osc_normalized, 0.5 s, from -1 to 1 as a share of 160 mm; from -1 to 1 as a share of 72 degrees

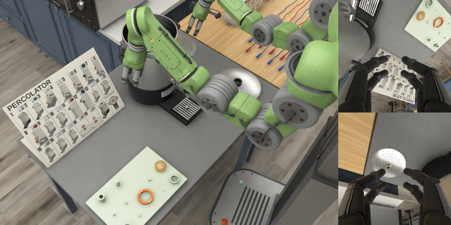R 612 -389 170, 27 6 -96, -21 98 0, 39, tips 19 -28 146, 18 28 147, -18 28 147, -18 -28 146. L 609 143 354, 17 4 -99, -27 96 0, 30, tips 18 23 146, 18 -23 147, -18 -23 147, -18 23 146. Base. Camera 137 813 1256, 26 -53 -81, -89 -45 1

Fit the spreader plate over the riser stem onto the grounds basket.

[0.176, -0.040, -0.181, 0.001, -0.110, -0.254, 0.37, 0.000, 0.000, 0.000, 0.000, 0.000, 0.000, 0.000, 0.000, 0.000, 0.000, 0.000, 0.000, -0.359, 0.537, -0.326, -0.023, 0.083, -0.002, 0.52, 0.000, 0.000, 0.000, 0.000, 0.000, 0.000, 0.000, 0.000, 0.000, 0.000, 0.000, 0.000, 0.000, 0.000, 0.000]
